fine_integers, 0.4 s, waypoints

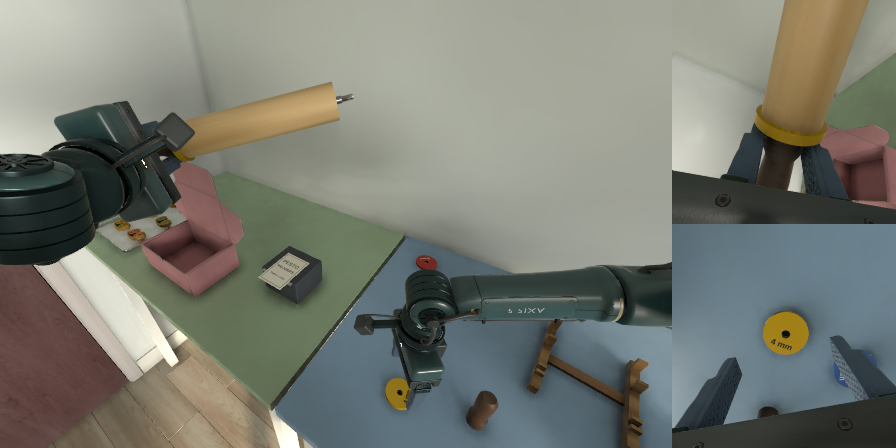R 362 -158 77, 0 2 -100, 100 0 0, 83. L 510 181 462, 99 -3 -10, -10 -23 -97, 32. Base. Head -6 34. Camera 118 -9 585, 82 -8 -57, -10 -100 0
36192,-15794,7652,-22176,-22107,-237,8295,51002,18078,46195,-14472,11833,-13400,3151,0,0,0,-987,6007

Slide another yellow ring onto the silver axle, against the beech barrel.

36002,-16259,2983,-22196,-22202,-32,8295,50939,18072,46340,-14578,11713,-13562,48,1,-9,1,-993,6009
